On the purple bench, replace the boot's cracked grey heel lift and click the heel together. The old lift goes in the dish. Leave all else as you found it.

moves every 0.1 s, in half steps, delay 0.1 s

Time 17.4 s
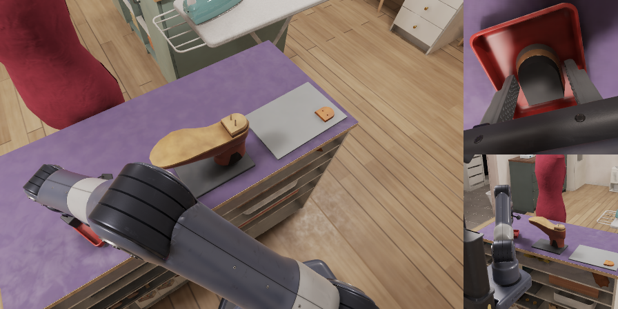C559 R405681304500600500583499445053e471580275

hold
hold
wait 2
R502482500
R502462500
R502434500
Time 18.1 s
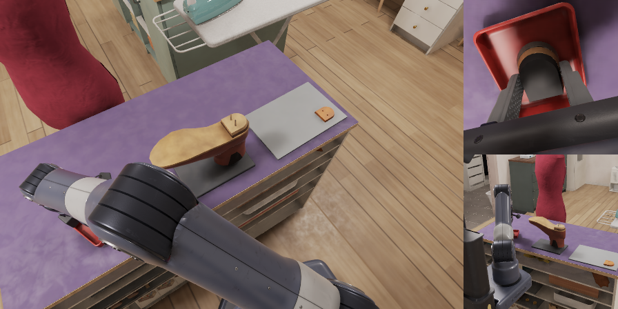C559 R405679304501600500583500445046e471578274

R502412498500504500500
R504396500
R510392503498504500500
R517392508498506500500
R525392513500506500500
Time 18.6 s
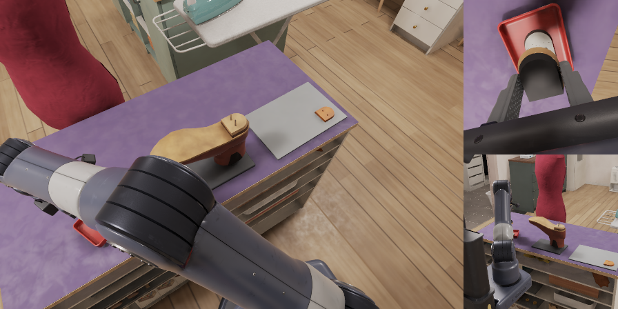C559 R406655304500600500582500443046e478569271

R540398521500504500500
R553410528500504500500
R570426538500506500500
R582440543500506500500
R591452548500506500500
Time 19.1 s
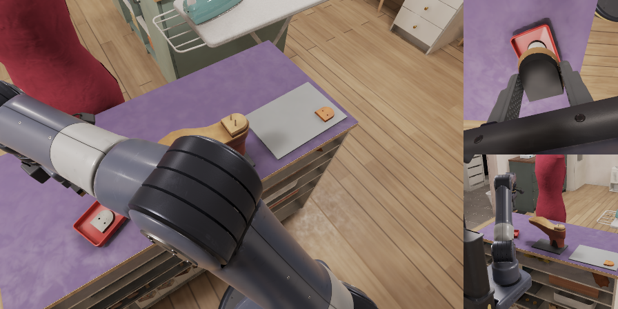C559 R418630311500600500579500438046e491559270

R595464551
R597474551500504498500
R597480551500506498500
R599486553500506500500
R599490553500506500500
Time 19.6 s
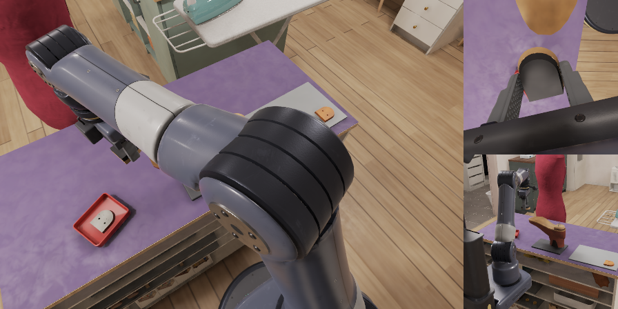C559 R443621324500600500576500435046e507551271

R599492553
R597494551502504498500
R601498553500506498500
R601500553500506500500
R599502553500506500500
